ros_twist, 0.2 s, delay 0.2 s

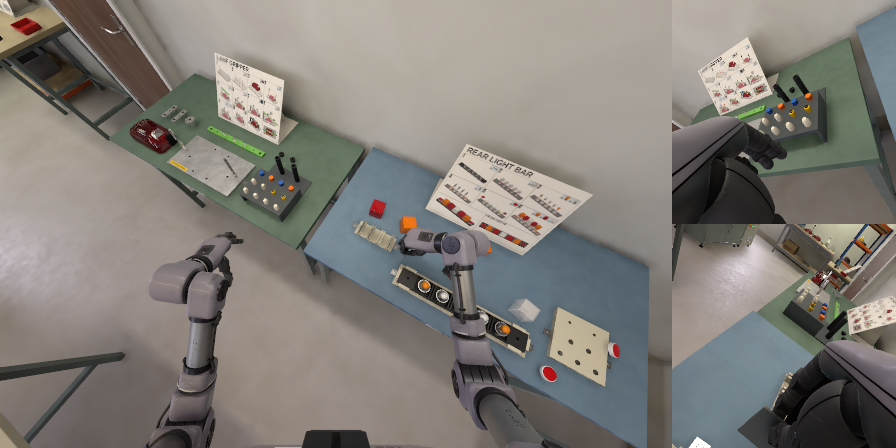R 450 -248 138, -1 4 -100, 48 87 3, 0, tips 15 41 123, 21 53 125, 5 52 125, -12 42 57, -28 39 52. L 400 310 232, 0 0 -100, -100 0 0, 96, tips 15 12 123, 26 -105 124, 5 -106 125, -16 -106 122, -40 -102 103. Base. Head 0 66. Camera 220 0 892, 41 0 -91, 0 -100 0

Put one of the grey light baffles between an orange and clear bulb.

right_twist: {linear: {x: -0.206, y: -0.124, z: -0.002}, angular: {x: 0.10, y: 0.05, z: 0.07}}
right_gripper: {position: 0.000}
right_thumb: {thumb_x: 0.000, thumb_y: 0.000, thumb_z: 0.000}
right_index: {index_x: 0.000, index_y: 0.000, index_z: 0.000}
right_middle: {middle_x: 0.000, middle_y: 0.000, middle_z: 0.000}
right_ring: {ring_x: 0.000, ring_y: 0.000, ring_z: 0.000}
right_little: {little_x: 0.000, little_y: 0.000, little_z: 0.000}
left_twist: {linear: {x: 0.000, y: 0.000, z: 0.000}, angular: {x: 0.00, y: 0.00, z: 0.00}}
left_gripper: {position: 0.096}
left_thumb: {thumb_x: 0.000, thumb_y: 0.000, thumb_z: 0.000}
left_index: {index_x: 0.000, index_y: 0.000, index_z: 0.000}
left_middle: {middle_x: 0.000, middle_y: 0.000, middle_z: 0.000}
left_ring: {ring_x: 0.000, ring_y: 0.000, ring_z: 0.000}
left_little: {little_x: 0.000, little_y: 0.000, little_z: 0.000}
cmd_vel: {linear: {x: 0.000, y: 0.000}, angular: {z: 0.00}}
head: {pan: 0.00, tilt: 0.00}
